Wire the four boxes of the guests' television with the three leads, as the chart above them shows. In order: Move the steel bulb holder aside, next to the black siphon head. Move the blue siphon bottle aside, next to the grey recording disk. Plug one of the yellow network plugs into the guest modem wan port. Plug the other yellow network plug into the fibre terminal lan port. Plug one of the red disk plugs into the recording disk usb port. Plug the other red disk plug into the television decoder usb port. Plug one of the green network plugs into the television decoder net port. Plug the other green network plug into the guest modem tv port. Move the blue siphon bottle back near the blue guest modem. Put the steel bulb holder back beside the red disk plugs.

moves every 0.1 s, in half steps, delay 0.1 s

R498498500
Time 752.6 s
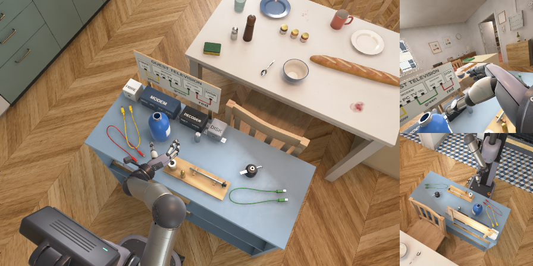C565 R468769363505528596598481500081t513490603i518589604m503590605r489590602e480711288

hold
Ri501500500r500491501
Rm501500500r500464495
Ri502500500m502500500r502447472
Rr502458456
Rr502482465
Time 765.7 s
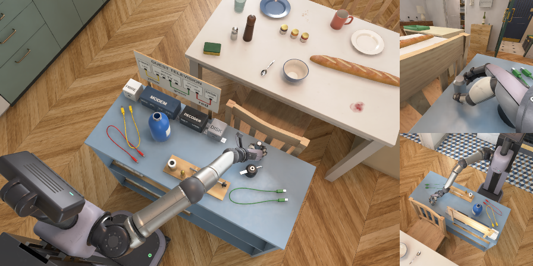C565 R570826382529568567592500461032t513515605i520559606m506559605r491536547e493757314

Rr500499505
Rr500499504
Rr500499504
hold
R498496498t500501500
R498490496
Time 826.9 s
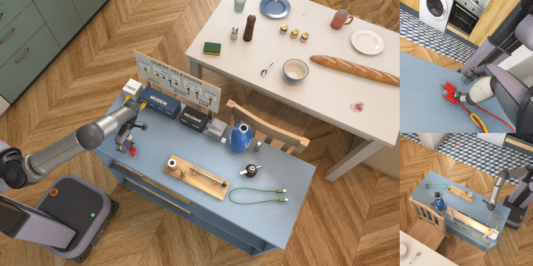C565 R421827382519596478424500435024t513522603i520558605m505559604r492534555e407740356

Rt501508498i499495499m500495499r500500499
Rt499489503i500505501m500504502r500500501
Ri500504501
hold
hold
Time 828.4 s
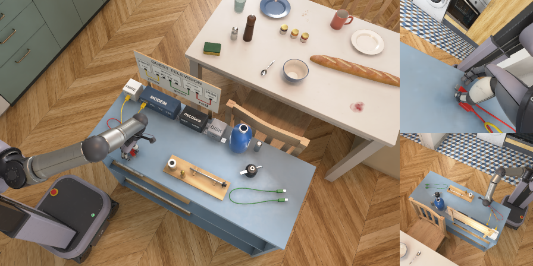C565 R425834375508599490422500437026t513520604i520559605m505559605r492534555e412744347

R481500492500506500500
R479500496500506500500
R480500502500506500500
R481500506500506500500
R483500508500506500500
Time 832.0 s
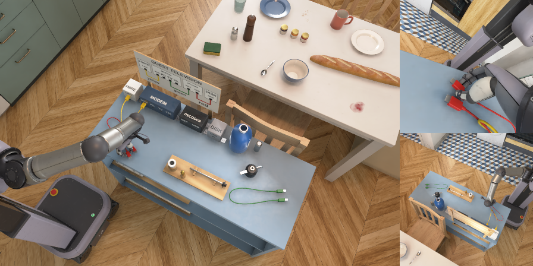C565 R419835378506599490414500448013t513524604i520550605m505549605r492534555e412744347

Rm499491496r500500498
Rt501518494i498491497r500500498
Rr500500498
Rr500500498
hold
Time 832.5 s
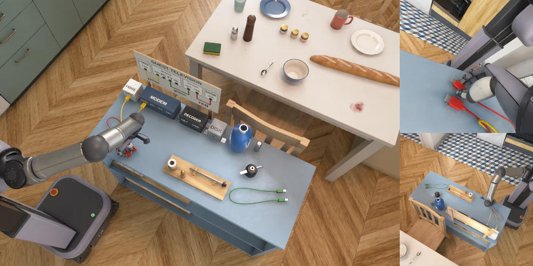C565 R419835378506599490414500448011t513526604i520550605m505549605r492534551e412744347

Rr500500498
hold
R498498500
R498494500i499491496r500501499
R498486502
R496478502498498498500e494484503
R493470505498492498500e491478507
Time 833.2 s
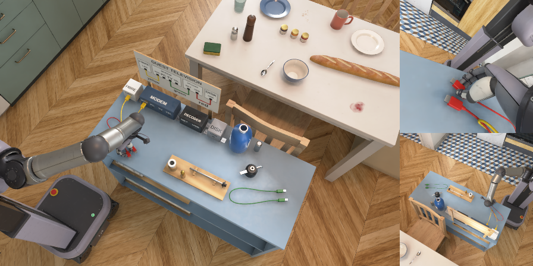C565 R419834379506599490414500448011t512526604i520549605m504549605r492535548e412744347

R489466507496488496500r500501499
R485462512494482497500
R483460514491480495500
R481454514491478493500
R480446516491476491500
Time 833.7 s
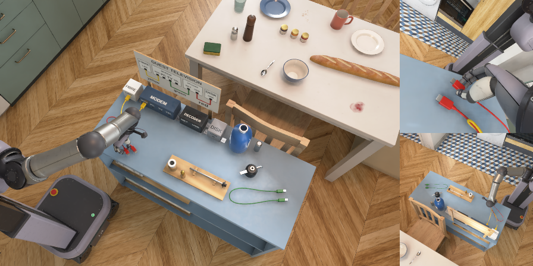C565 R417828380509599487419500441011t512526604i520549605m504549605r492536547e409739349

R476438519489472491500
R472432521489468489500
R471430525486462487500
R469428526486458485500
R469430528488456485500
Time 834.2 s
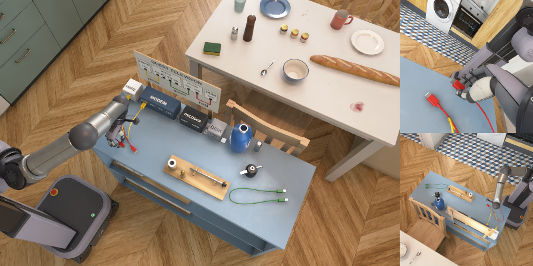C565 R413816384519597483432500426011t512526604i520549605m504549605r492536547e404731353

R469430528490454485500
R471432527490454485500
R471432527492452485500
R473432527492452485500
R473432527494452485500
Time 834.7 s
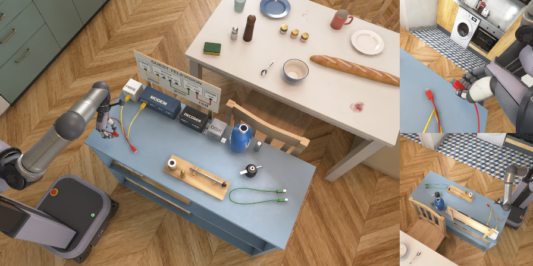C565 R408802389534593485458500409011t512526604i520549605m504549605r492536547e396722358

R475432527494452487500
R477434529496452486500
R479434527499452488500
R481436526499452488500
R483436526501452488500
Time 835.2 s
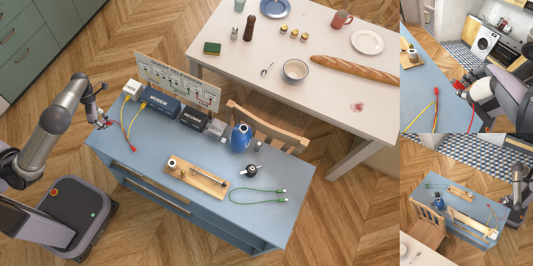C565 R404789395546589495491500400011t512526604i520549605m504549605r492536547e388714359

R485436526501452488500
R485436528501450490500
R485436528501450490500
R483436526503450490500
R483436526505452489500
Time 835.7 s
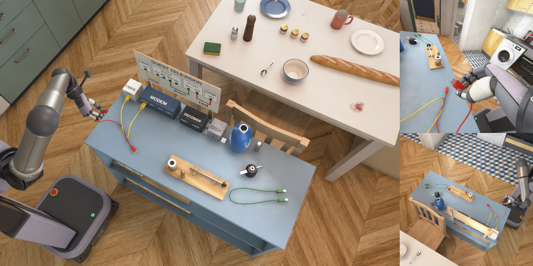C565 R401777401551585513524500403011t512526604i520549605m504549605r492536547e382708354

R483432528505452489500
R483426530505452489500
R484418534507454487500
R482410536509454487500
R480406538511456487500
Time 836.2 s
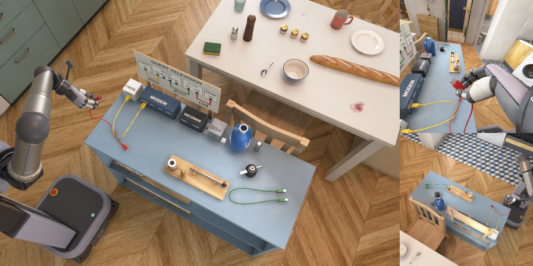C565 R399763408550581532555500416011t512526604i520549605m504549605r492536547e379703346

R480404538511456489500
R480400537511460489500e512500464
R484394534511464489500e516504468
R486386534513468488500e522508477
R492380533515474488500e517508486
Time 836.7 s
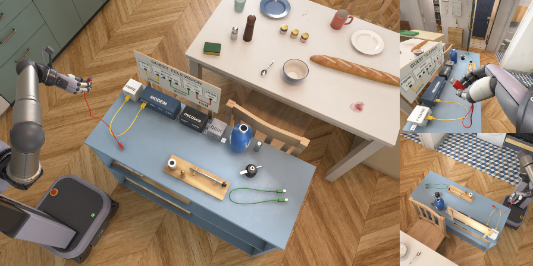C565 R395743416544574551576500435011t512526604i520549605m504549605r492536547e379702338

R496380539515478490500
R507384547515480490500
R518392552513482492500
R524400556511484493500
R526408547511488493500
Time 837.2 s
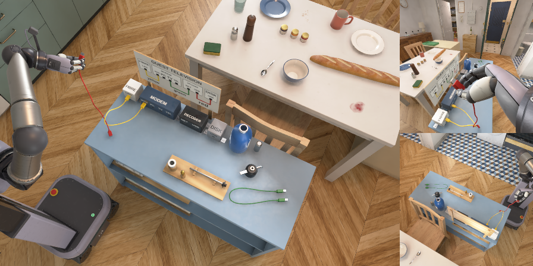C565 R395720424539566565586500448011t512526604i520549604m504549605r492536547e380702338

R520416536509494493500
R517426526509498495500
R519436524507498495500
R518454520
R514474515
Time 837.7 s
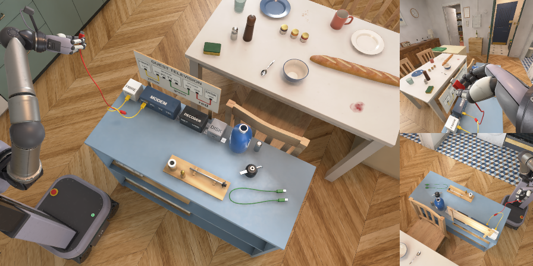C565 R400704432538560570588500453011t512526604i520549604m504549605r492536547e377701342

R505488507
hold
hold
hold
Rt501518494i498490497
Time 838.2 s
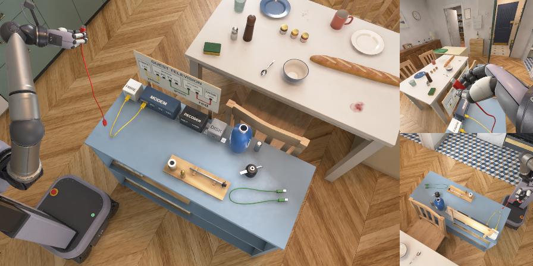C565 R402701433538559571588500453011t512526604i520549604m504549605r492536547e376701344

hold
hold
hold
hold
R510492513
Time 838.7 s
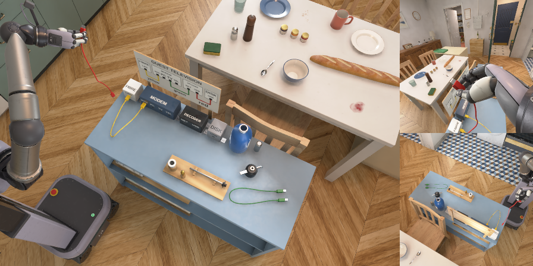C565 R402701433538559571588500453011t511526604i519549605m504549605r492536547e376701344

R521484526502500500500
R525482529
R523484526
R514490515
hold
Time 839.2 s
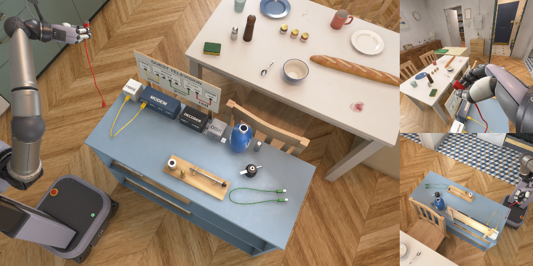C565 R406698437538559572588500453011t511526604i519549605m504549605r492536547e376702348

hold
hold
hold
hold
hold
